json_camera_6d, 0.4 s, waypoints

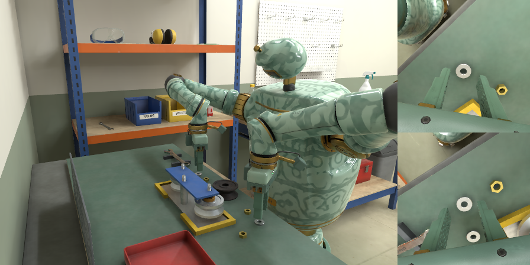R 0 116 1060, 1 97 26, 17 25 -95, 41. L 158 196 754, 0 97 25, -45 23 -86, 40. Base. Camera 446, 0 -97 -26
{"right": {"position": [0.000, 0.116, 1.060], "rotation": [0.985, -0.058, 0.163, 0.172, 0.250, -0.953], "gripper": 0.041}, "left": {"position": [0.158, 0.196, 0.754], "rotation": [0.892, 0.115, -0.436, -0.451, 0.226, -0.863], "gripper": 0.040}, "base": [0.000, 0.000, 0.000]}

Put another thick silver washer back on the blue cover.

{"right": {"position": [-0.001, 0.116, 1.061], "rotation": [0.985, -0.058, 0.162, 0.172, 0.250, -0.953], "gripper": 0.041}, "left": {"position": [0.157, 0.197, 0.753], "rotation": [0.891, 0.114, -0.439, -0.453, 0.226, -0.862], "gripper": 0.040}, "base": [0.000, 0.000, 0.000]}
